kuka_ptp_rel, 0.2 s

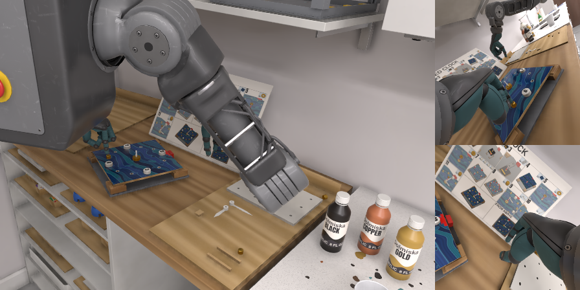R joints 9 39 -30 116 8 -78 57, 492 -249 1000, 0 0 -100, 96 -29 0, 14, tips 15 27 125, 15 68 126, 6 43 74, -10 40 66. L joints 47 49 -83 96 115 -27 -71, 454 80 960, 7 -32 -95, -19 93 -33, 0, tips 21 -44 80, 17 -47 124, 7 -44 74, -10 -40 66. Torso joints 621. Base. Camera -503 -438 1522, 88 15 -45, 20 -98 6

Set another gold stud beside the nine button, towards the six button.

R: PTP_REL {A1 -1.82, A2 3.10, A3 3.20, A4 -2.32, A5 1.70, A6 2.47, A7 2.51}
R: GRIP(13.3)
L: PTP_REL {A1 0.00, A2 0.02, A3 -0.03, A4 0.05, A5 -0.04, A6 0.03, A7 0.06}
